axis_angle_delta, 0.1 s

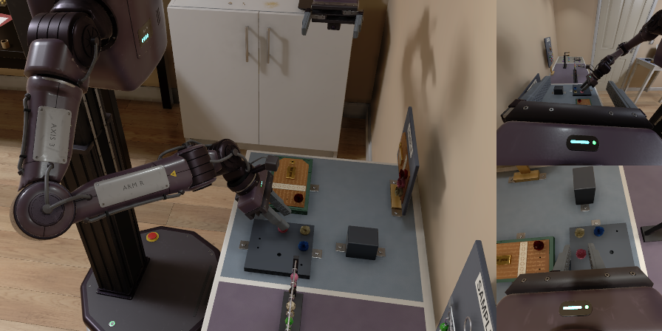R 471 -192 54, 64 3 -77, 6 -100 0, 33. L 514 174 325, -3 -100 -7, -100 3 -5, 110. Camera 572 -943 893, -17 72 -67, 98 22 -2

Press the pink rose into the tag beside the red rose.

right position: 0.0 -0.2 -0.1
left rotation: 0.27 -0.93 0.24 0.1
